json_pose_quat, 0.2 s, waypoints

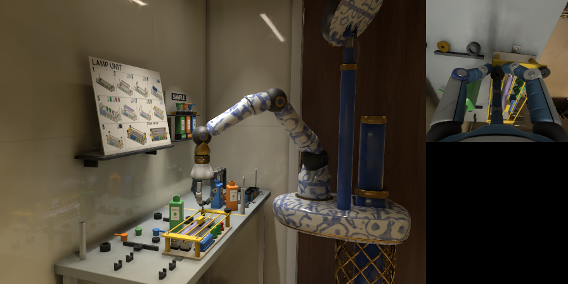R 447 344 94, -1 -1 -100, -92 39 0, 20, tips 0 -17 146, 15 9 146, -17 10 146. Base. Camera -34 1514 430, 35 -93 -8, -94 -35 0
{"arm": {"position": [0.447, 0.344, 0.094], "rotation": [0.007, 0.551, -0.834, 0.002], "gripper": 0.020, "thumb": [0.000, -0.017, 0.146], "index": [0.015, 0.009, 0.146], "middle": [-0.017, 0.010, 0.146]}, "base": [0.000, 0.000, 0.000]}

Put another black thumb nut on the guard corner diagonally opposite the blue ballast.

{"arm": {"position": [0.446, 0.344, 0.090], "rotation": [0.001, 0.551, -0.834, -0.002], "gripper": 0.005, "thumb": [0.000, -0.004, 0.140], "index": [-0.001, 0.001, 0.137], "middle": [0.001, 0.000, 0.137]}}
